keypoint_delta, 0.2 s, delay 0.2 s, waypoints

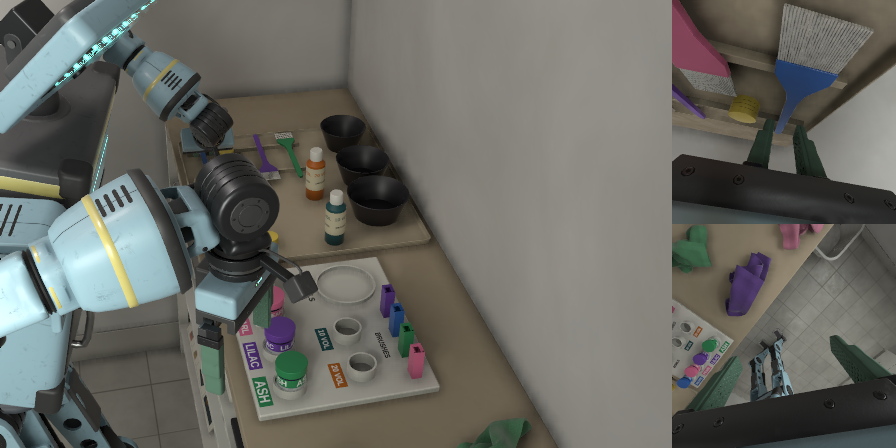R -77 753 807, 0 100 0, -37 0 -93, 110. L -255 1150 1889, -18 72 67, -97 0 -26, 25. Base. Camera 1194, 3 58 81, 100 -4 0

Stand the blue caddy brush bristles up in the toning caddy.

R499500499501500501503501500 L498526506500500500500500500 B500501500
